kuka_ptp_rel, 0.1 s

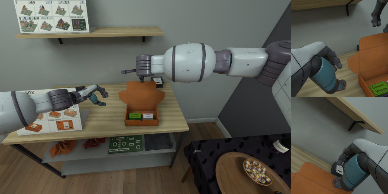R joints 105 30 -101 107 32 -74 91, 776 12 328, 37 -1 -93, 93 -1 37, 41, tips 22 27 153, 30 88 154, 6 89 154. L joints 87 72 -95 118 30 -27 86, 673 254 225, 27 -43 -86, -95 0 -30, 37, tips 22 -30 153, 29 -87 154, 6 -88 154. Torso joints 556. Base. Camera 131 -1 705, 76 -1 -65, -1 -100 0

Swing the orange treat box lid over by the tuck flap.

R: PTP_REL {A1 -0.01, A2 -0.02, A3 0.01, A4 -0.09, A5 0.01, A6 0.05, A7 -0.06}
R: GRIP(42.1)
L: PTP_REL {A1 -0.82, A2 -0.93, A3 0.74, A4 -0.96, A5 -1.22, A6 1.26, A7 0.94}
L: GRIP(41.7)
